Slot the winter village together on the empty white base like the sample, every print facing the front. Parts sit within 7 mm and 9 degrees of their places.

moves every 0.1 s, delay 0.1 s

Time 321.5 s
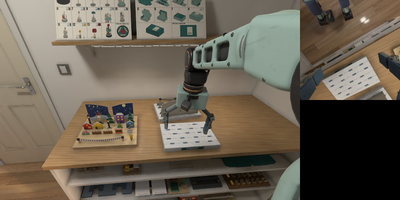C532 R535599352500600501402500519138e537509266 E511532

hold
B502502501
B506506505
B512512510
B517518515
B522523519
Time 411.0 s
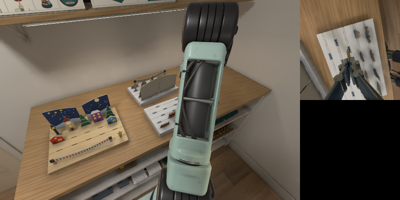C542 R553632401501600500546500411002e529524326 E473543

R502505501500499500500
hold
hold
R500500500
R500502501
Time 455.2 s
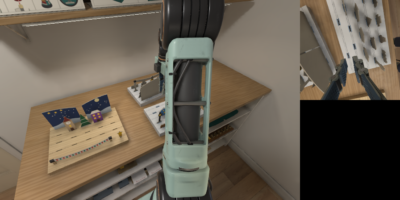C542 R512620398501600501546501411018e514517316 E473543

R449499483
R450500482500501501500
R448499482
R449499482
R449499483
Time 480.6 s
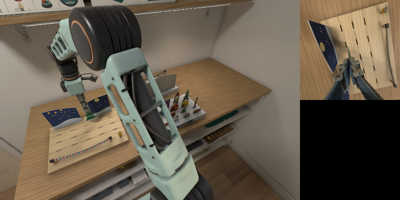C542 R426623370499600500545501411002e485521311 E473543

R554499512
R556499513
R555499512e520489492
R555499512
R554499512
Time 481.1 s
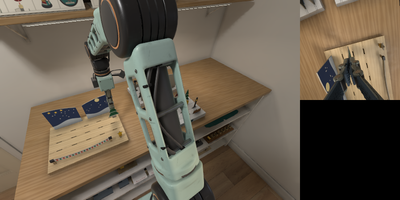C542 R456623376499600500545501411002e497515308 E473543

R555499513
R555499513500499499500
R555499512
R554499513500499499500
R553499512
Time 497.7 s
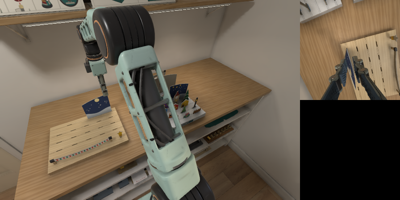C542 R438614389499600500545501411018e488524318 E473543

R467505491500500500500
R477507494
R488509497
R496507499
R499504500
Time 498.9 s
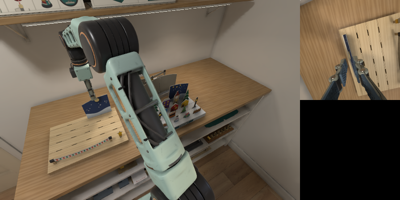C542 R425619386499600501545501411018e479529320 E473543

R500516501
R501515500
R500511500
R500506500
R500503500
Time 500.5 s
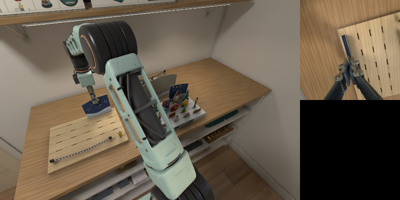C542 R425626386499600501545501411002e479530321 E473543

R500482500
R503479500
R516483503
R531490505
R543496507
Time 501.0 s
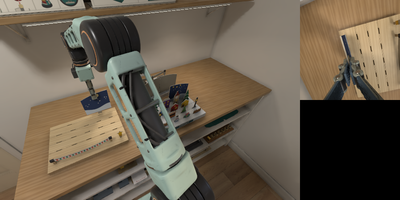C542 R428618387499600501545501411002e482527319 E473543

R549497508
R553498509
R555498509
R556498509
R555498509
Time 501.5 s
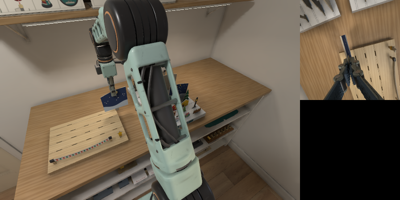C542 R457616391499600501545501411002e497519316 E473543

R556498509
R556497509500499499500
R556497509
R554498509
R552498509
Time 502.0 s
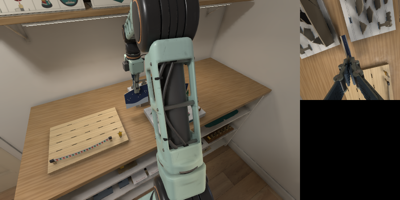C542 R485615396499600501546501411002e506517315 E473543

R550499508
R541501507
R531503505
R519507504
R510508502500500499500
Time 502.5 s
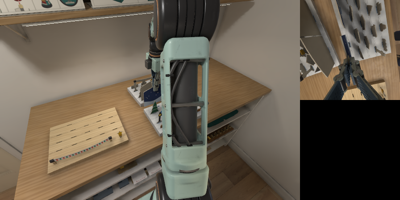C542 R508615400500600500546501411002e513517316 E473543

R503506500
hold
hold
R500500500
hold
R502501502
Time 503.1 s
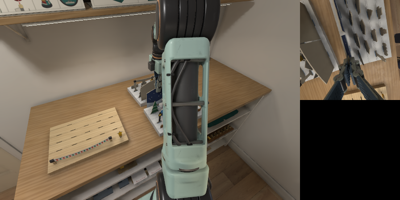C542 R511617400501600500546500411002e514517317 E473543

R504503503500499500500e498501503
R504505503e498501503
R501506501e499501502
R500509500
R500511500
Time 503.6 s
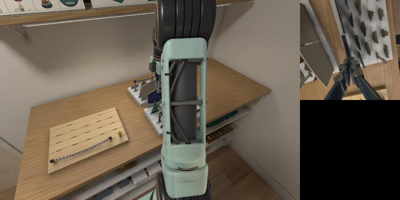C542 R512621401501600500546500411002e513518319 E473543

R500511500
R500509500
R500505500
hold
hold
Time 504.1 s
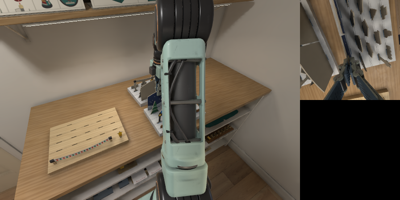C542 R512624401500600500546500411002e513519320 E473543

R500501500500500500512
hold
hold
hold
R500497500
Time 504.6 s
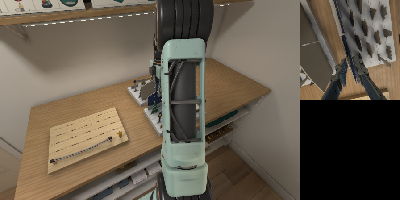C542 R512625401500600500546500411018e513519320 E473543

R500493500
R500486500
R500478500
R497476497
R493482493
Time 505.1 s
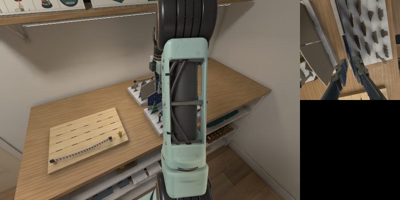C542 R512616400500600501546500411018e514517317 E473543

R487492487
R482501480
R475507473
R469511467
R466513464
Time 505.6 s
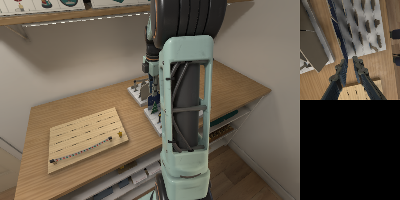C542 R500617389500600501546501411018e511513308 E473543

R465514462
R464514461
R464515461500501500500
R465515462
R465514462499501501500
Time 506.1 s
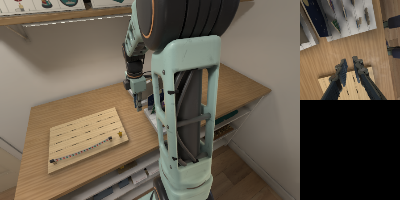C542 R483624370501600501546501411018e509509299 E473543

R465514462499501501500
R466513464
R470514468
R477514475
R485513484
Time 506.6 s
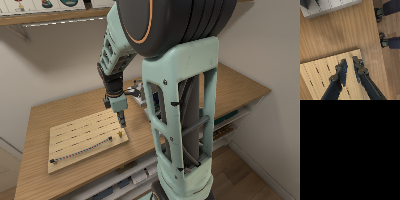C542 R466632351500600501545501411018e505508293 E473543

R492511491
R496508497
R499504499
hold
hold
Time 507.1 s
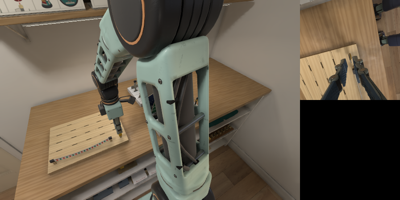C542 R462636347500600500545501411018e503509294 E473543

hold
hold
R500505500
R500511500
R500518500
R501522500
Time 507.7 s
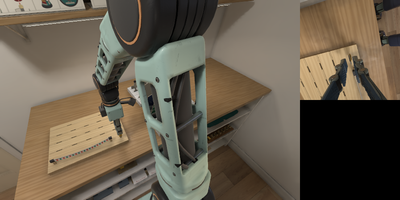C542 R462640348499600500545501411018e502510297 E473543

R501520500
R500514500
R500507500
R500503500
hold
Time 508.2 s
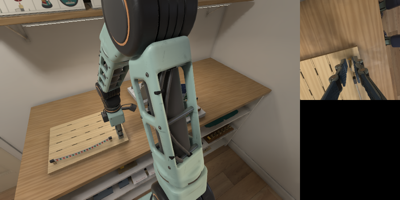C542 R462647348500600500545501411018e499512301 E473543

hold
R500500500500500500482
hold
hold
hold
hold
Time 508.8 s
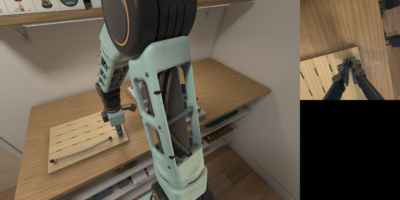C542 R462647348500600500545500411007e499512301 E473543

hold
R500499500
R500495500
R500490500
R500486500
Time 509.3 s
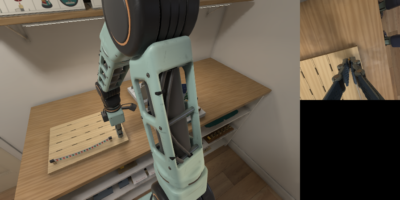C542 R462645348499600501545501411007e500511300 E473543

R502484502
R514481511
R529480521
R539482528
R541485530
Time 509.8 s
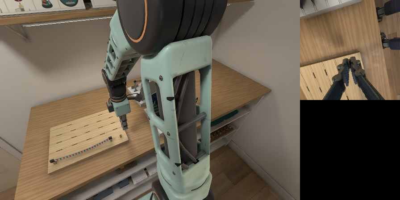C542 R471636354499600500545501411007e504509296 E473543

R542485532
R543485532
R543486532500499499500
R543486532
R543486533
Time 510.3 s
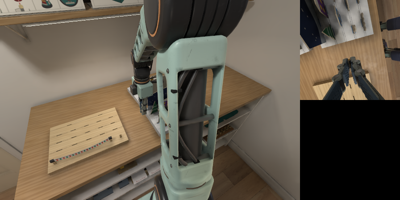C542 R494628371500600500546500411007e511509299 E473543

R542486532
R544485532
R543485531
R543486532
R543486532e508510521
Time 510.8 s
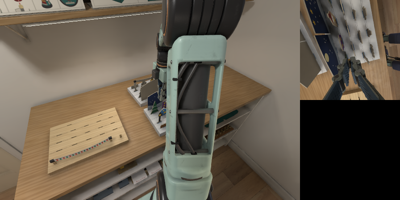C542 R517619388500600500546500411007e516512308 E473543

R541486531e508511521
R537487528
R531492523
R523497518501499500500
R514503511
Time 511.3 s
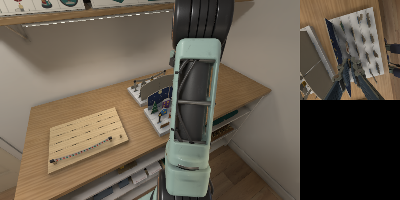C542 R537614403500600500546500411007e521519319 E473543

R507507506
R503505502
hold
R500500500
hold
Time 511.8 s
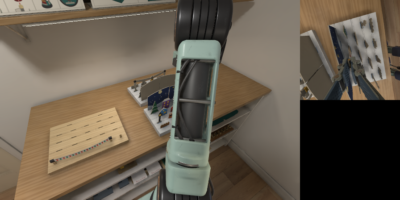C542 R540615405500600501547500412007e523521322 E473543

R499501500
R500502499
R501503499
R501506499
R500508500500501500500
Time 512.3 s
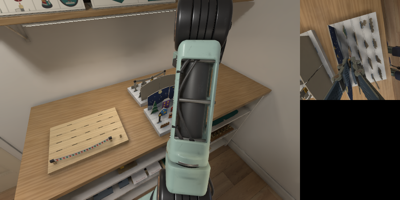C542 R540616405500600501547500412007e523521322 E473543

R500510500
R500509500
R500508500
R500506500
R500506500
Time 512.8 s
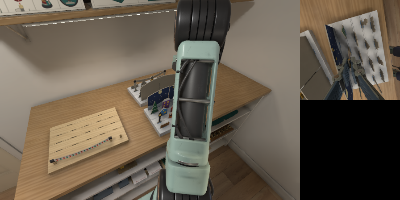C542 R540621405500600500546500411007e523522324 E473543

R500506500
R500506500
R500506500
hold
hold
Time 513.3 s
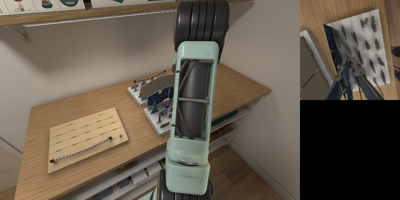C542 R540624405500600501546500411007e523522324 E473543

hold
hold
R500500500500500500511
hold
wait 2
R500499500
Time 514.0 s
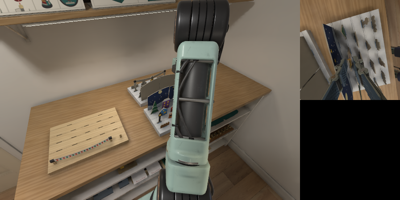C542 R540624405500600501546500411018e523522325 E473543

R500495500
R500489500
R500480500
R500474500
R500477500
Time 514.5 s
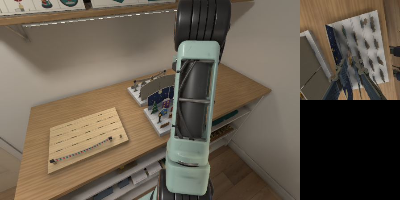C542 R540619405500600501546500411018e523521323 E473543

R497485498
R485492490
R472497481
R464503475
R461509473
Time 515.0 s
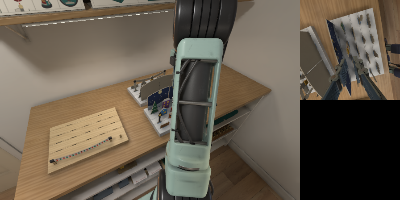C542 R534612401500600501546501411018e521517317 E473543

R459511472
R456512471
R456512470
R456512470
R456512470
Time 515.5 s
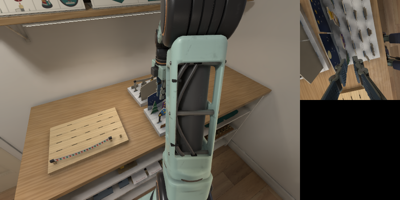C542 R509618384500600501546501411018e514510303 E473543

R457512471
R457512471
R457512471
R457512471
R456512471
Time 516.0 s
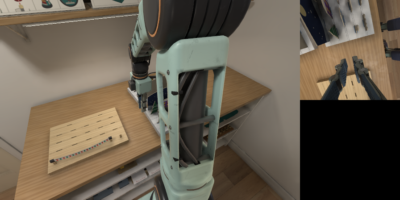C542 R485625368500600501546501411018e509509296 E473543

R457512471
R456513470499501500500
R456512470
R457512471
R457512471500500501500
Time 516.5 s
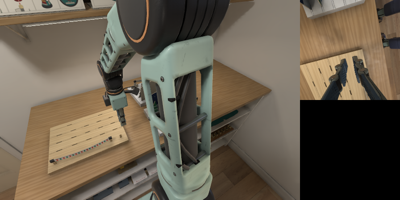C542 R462632352501600500545500411018e502509295 E473543

R457512471
R459512472
R461511475
R468512479
R477512484
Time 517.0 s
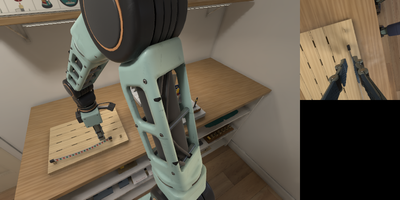C542 R441638338500600501545501411018e495511297 E473543

R487511491
R494510496
hold
R500502500
hold
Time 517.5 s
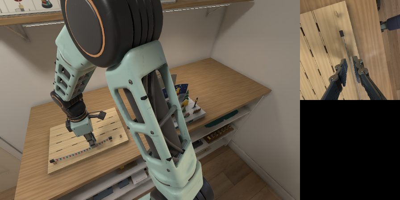C542 R434643333500600500545500411018e489514299 E473543

R500500500
R500500500
R500503500e496501498
R499507500
R499511500
R500514500
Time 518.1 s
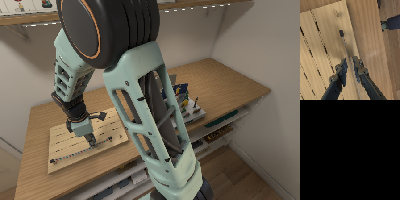C542 R434645333500600500545500411018e487515299 E473543

R500512500
R500508500
R500504500
R500503500
hold
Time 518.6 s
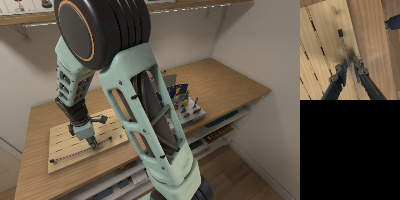C542 R434650333500600500545500411018e485516301 E473543

R500500500
R500500500500500500482
hold
R500500500
hold
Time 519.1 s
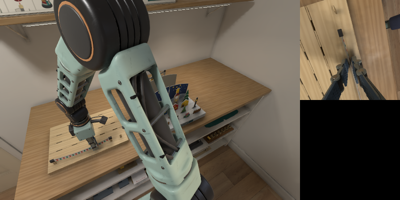C542 R434650333500600500545501411003e485516301 E473543

hold
hold
R500499500
R500494500
R500489500
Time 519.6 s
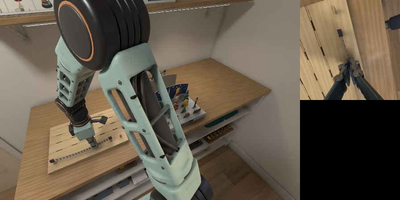C542 R434650333500600500545500411002e485516301 E473543

R500486500
R503484502
R516483508
R531483515
R541486519
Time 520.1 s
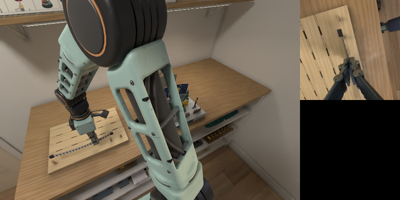C542 R439641336499600501545501411002e491513298 E473543

R545488521
R547489522
R548489523
R548490523
R548489524
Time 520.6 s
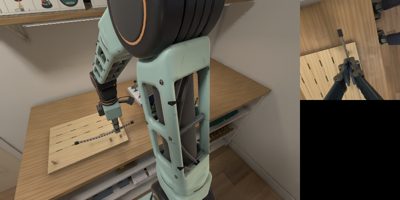C542 R464635348499600500545501411002e503509294 E473543

R548489523500499499500
R548489523
R548489523
R547489523
R547489524
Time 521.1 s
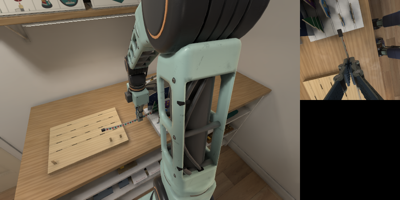C542 R490629360499600500546500411002e511507292 E473543

R549491524
R549493524
R548496523
R548499523
R549500524
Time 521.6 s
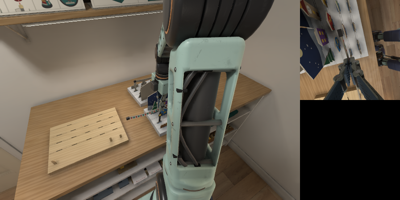C542 R516625373500600500546500411002e515508297 E473543

R549501525
R549501524
R547503523
R543504520
R535506517
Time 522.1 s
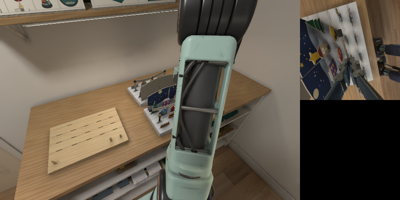C542 R544626386500600500546500411002e523515312 E473543

R526507513
R515509508
R507509503
R502505501
hold
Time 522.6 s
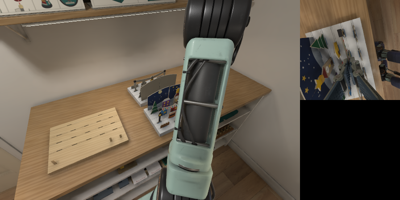C542 R552630390500600500546500411002e526518317 E473543

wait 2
R499501500
R499503500500499500500
R499505500
R500506499
R500507499
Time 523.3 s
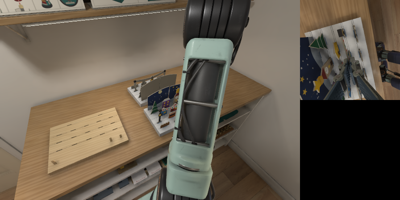C542 R552632390501600500547500412002e527518318 E473543

R500507500
R500507500
R501507500
hold
hold
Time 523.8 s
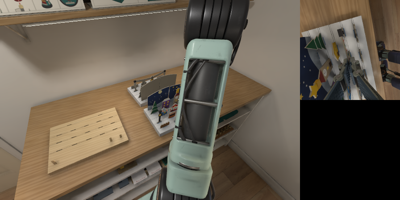C542 R552634390499600500547500412002e527519320 E473543

R500499500
R500496500
R500495500500501500500
R500496500
hold
hold
